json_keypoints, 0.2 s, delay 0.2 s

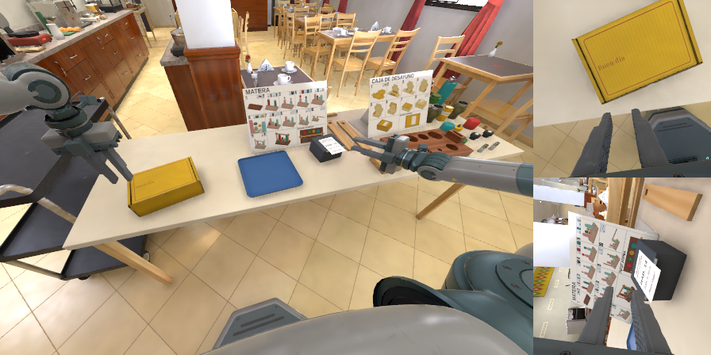R 604 -529 155, 90 36 -25, -26 -3 -97, 27. L 591 301 209, 0 0 -100, -3 -100 0, 30. Base. Head -15 48. Camera 130 -22 607, 64 -18 -74, -27 -96 0
{"right": {"points": [495.8, -571.8, 185.1, 609.7, -527.9, 177.6, 597.5, -529.2, 132.2]}, "left": {"points": [590.1, 301.0, 329.1, 589.7, 275.7, 209.2, 591.3, 325.4, 209.0]}, "base": [0.0, 0.0, 0.000], "head": [-0.268, 0.836]}

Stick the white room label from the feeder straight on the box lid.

{"right": {"points": [514.1, -563.7, 114.1, 628.1, -520.0, 106.5, 615.8, -521.3, 61.1]}, "left": {"points": [590.1, 300.9, 329.2, 589.6, 275.6, 209.3, 591.2, 325.2, 209.0]}, "base": [0.0, -0.1, 0.000], "head": [-0.266, 0.836]}
